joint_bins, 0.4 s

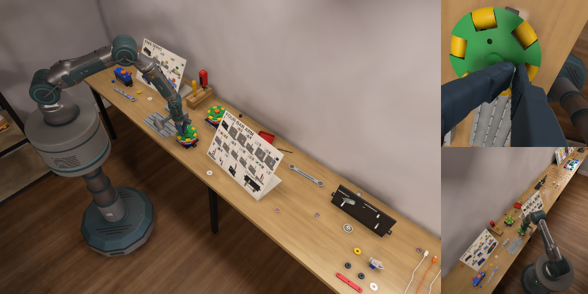R joints 87 65 93 3 20 -127, 65 -570 907, 2 -3 -100, -61 79 -4, 3. Torso joints 427. Base. Camera -1183 -637 2235, 64 -8 -77, -15 -99 -1

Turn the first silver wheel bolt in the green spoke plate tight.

137 130 122 129 133 118 19 128 128 128 128
